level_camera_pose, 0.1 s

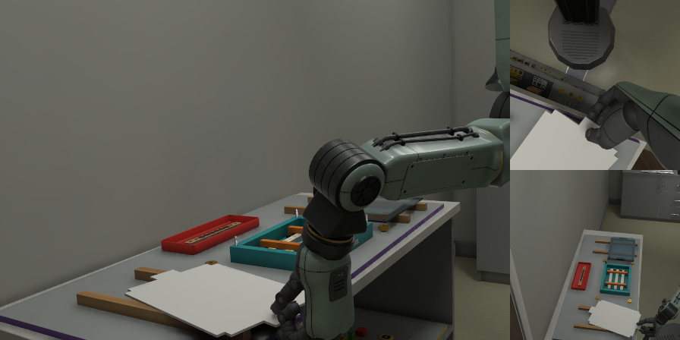R 25 333 777, -58 51 64, 34 86 -38, 17, tips 19 38 149, 30 74 150, 8 74 150, -14 48 79. Base. Camera 370, -1 15 99, 100 6 0
R506583444442551564534586462017t500500500i500500500m500500500r500500500 B500500500

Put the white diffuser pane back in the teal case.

R505583446442550564534586463017
